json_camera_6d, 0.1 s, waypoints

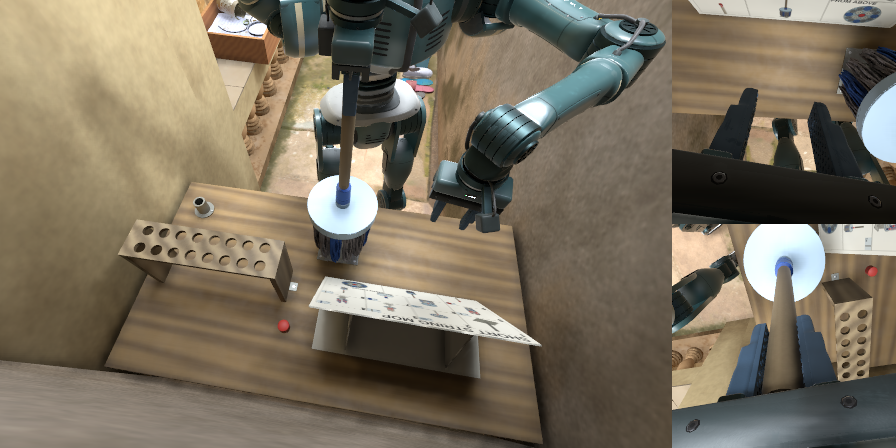R 22 -190 476, -2 49 87, -11 87 -49, 22. L 211 -10 573, -1 48 87, -95 -28 14, 43. Base. Camera 841, 2 -49 -87
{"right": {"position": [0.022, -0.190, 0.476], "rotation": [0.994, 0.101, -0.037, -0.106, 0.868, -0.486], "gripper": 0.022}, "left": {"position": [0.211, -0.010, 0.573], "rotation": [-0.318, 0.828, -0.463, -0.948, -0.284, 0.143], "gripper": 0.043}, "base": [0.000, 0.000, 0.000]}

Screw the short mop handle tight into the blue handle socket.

{"right": {"position": [0.022, -0.190, 0.476], "rotation": [0.995, 0.096, -0.034, -0.101, 0.869, -0.485], "gripper": 0.036}, "left": {"position": [0.211, -0.010, 0.573], "rotation": [-0.326, 0.825, -0.461, -0.945, -0.292, 0.147], "gripper": 0.043}, "base": [0.000, 0.000, 0.000]}
